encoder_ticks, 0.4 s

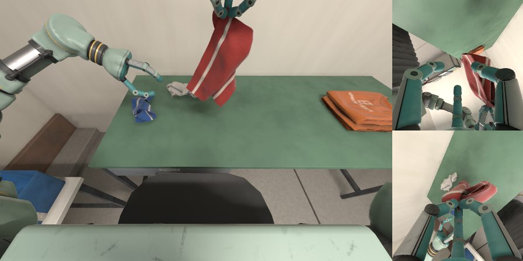R joints 139 22 -95 94 -112 109 36, 505 -73 1299, 57 0 -82, -82 -1 -57, 3, tips 0 -7 148, 8 6 145, -9 7 146. L joints 91 54 -75 96 -69 79 17, 505 141 1109, 1 -83 -56, 100 0 1, 59, tips 0 38 147, 32 -19 147, -33 -19 147. Torso joints 336. Base. Head 0 52. Camera 101 1 1363, 61 0 -79, 0 -100 0
3629,2302,972,3117,770,3291,2454,3,0,-7,148,8,6,145,-9,7,146,3082,2658,1190,3136,1261,2943,2237,59,0,38,147,32,-19,147,-33,-19,147,336,0,0,2048,2048,2640

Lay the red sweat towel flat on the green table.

3629,2303,972,3119,770,3291,2456,44,0,27,121,-27,-16,110,28,-16,109,3031,2656,1222,3141,1316,2891,2228,60,0,38,147,32,-19,147,-33,-19,147,336,0,0,2048,2046,2640
